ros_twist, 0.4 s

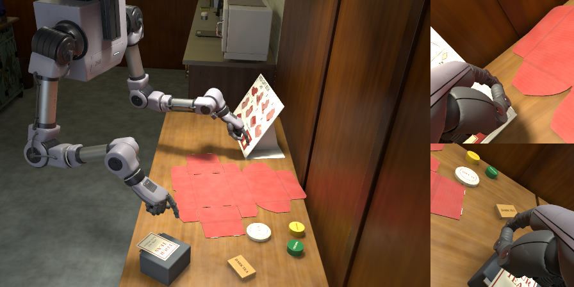R 418 -311 923, 1 1 -100, 100 7 1, 0, tips 33 78 94, 26 110 122, 5 40 64, -11 37 59, -27 36 54. L 485 339 871, 2 -2 -100, -97 -26 -1, 0, tips 33 -78 94, 26 -110 122, 5 -40 64, -11 -37 59, -27 -36 54. Base. Camera 885 -1247 1763, -26 84 -49, 95 32 5

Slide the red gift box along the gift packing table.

right_twist: {linear: {x: 0.148, y: 0.123, z: -0.049}, angular: {x: 0.07, y: -0.10, z: 0.53}}
right_gripper: {position: 0.000}
right_thumb: {thumb_x: 0.000, thumb_y: 0.000, thumb_z: 0.000}
right_index: {index_x: 0.000, index_y: 0.000, index_z: 0.000}
right_middle: {middle_x: 0.000, middle_y: 0.000, middle_z: 0.000}
right_ring: {ring_x: 0.000, ring_y: 0.000, ring_z: 0.000}
right_little: {little_x: 0.000, little_y: 0.000, little_z: 0.000}
left_twist: {linear: {x: -0.021, y: 0.003, z: -0.007}, angular: {x: -0.02, y: -0.06, z: -0.58}}
left_gripper: {position: 0.000}
left_thumb: {thumb_x: 0.000, thumb_y: 0.000, thumb_z: 0.000}
left_index: {index_x: 0.000, index_y: 0.000, index_z: 0.000}
left_middle: {middle_x: 0.000, middle_y: 0.000, middle_z: 0.000}
left_ring: {ring_x: 0.000, ring_y: 0.000, ring_z: 0.000}
left_little: {little_x: 0.000, little_y: 0.000, little_z: 0.000}
cmd_vel: {linear: {x: 0.000, y: 0.000}, angular: {z: 0.000}}
